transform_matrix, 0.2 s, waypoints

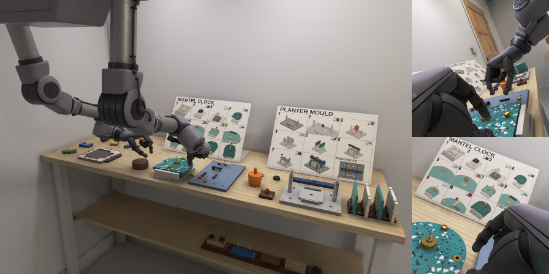R 415 -209 82, 29 30 -91, 95 -2 30, 12, tips 15 27 125, 22 66 126, 5 43 74, -11 40 66, -27 38 59. L 380 -18 95, 1 -65 -76, -43 68 -59, 6, tips 15 -32 124, 22 -61 125, 5 -44 74, -11 -40 66, -27 -38 59. Base. Camera -583 -695 511, 88 38 -28, 40 -92 2
right matrix: -0.077 0.953 0.292 0.415 0.953 -0.016 0.303 -0.209 0.293 0.302 -0.907 0.082; gripper: 0.012; thumb: 0.015 0.027 0.125; index: 0.022 0.066 0.126; middle: 0.005 0.043 0.074; ring: -0.011 0.040 0.066; little: -0.027 0.038 0.059
left matrix: -0.902 -0.431 0.008 0.380 -0.333 0.685 -0.648 -0.018 0.274 -0.587 -0.762 0.095; gripper: 0.006; thumb: 0.015 -0.032 0.124; index: 0.022 -0.061 0.125; middle: 0.005 -0.044 0.074; ring: -0.011 -0.040 0.066; little: -0.027 -0.038 0.059
base: 0.000 0.000 0.000

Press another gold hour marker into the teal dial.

right matrix: 0.062 0.963 0.262 0.415 0.934 -0.149 0.325 -0.213 0.352 0.225 -0.909 0.078; thumb: 0.015 0.028 0.124; index: 0.022 0.066 0.125; ring: -0.011 0.041 0.066; little: -0.027 0.037 0.060
left gripper: 0.005; little: -0.027 -0.038 0.058
